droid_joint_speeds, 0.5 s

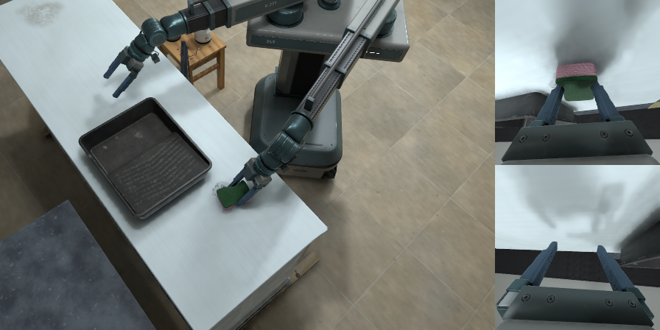R joints 56 38 58 0 -42 0, 424 -732 855, 41 -62 -67, 83 55 0, 80. L joints -27 146 177 21 -62 -38, 761 -274 817, 28 -49 -83, 86 50 -1, 51. Torso joints 525. Camera 1248 -258 1921, -47 1 -88, -9 99 6

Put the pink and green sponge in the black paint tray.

[0.00, 0.000, 0.000, 0.00, 0.00, 0.00, 0.00, 0.00, 0.002, 0.002, 0.00, 0.00, 0.00, 0.39, 0.000]
